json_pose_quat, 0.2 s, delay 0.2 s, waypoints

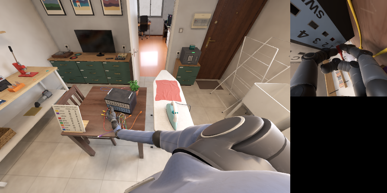R 989 -99 821, 100 -3 0, 2 64 -77, 0, tips 0 -13 169, 15 11 176, -15 -26 119. Base. Camera 122 -48 1732, 61 -39 -69, -54 -84 0
{"arm": {"position": [0.989, -0.099, 0.821], "rotation": [0.636, -0.288, 0.645, -0.311], "gripper": 0.000, "thumb": [0.000, -0.013, 0.169], "index": [0.015, 0.011, 0.176], "middle": [-0.015, -0.026, 0.119]}, "base": [0.000, 0.000, 0.000]}

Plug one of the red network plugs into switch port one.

{"arm": {"position": [0.991, -0.102, 0.820], "rotation": [0.636, -0.287, 0.645, -0.312], "thumb": [0.000, -0.006, 0.165], "index": [0.015, -0.008, 0.167], "middle": [-0.015, -0.025, 0.118]}, "base": [-0.001, 0.000, 0.000]}
